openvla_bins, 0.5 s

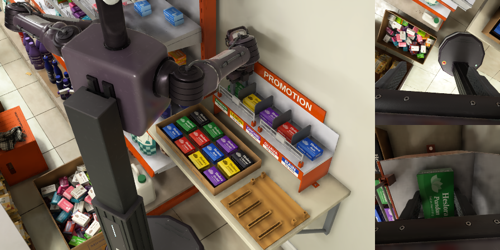R 229 -160 1906, 5 69 72, 82 -44 37, 55. L -327 -153 1819, 5 70 72, 86 34 -39, 110. Base. Camera 2240, -5 -70 -72

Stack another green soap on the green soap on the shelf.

128 123 124 128 128 128 150 128 128 128 128 128 128 255 128 128 128
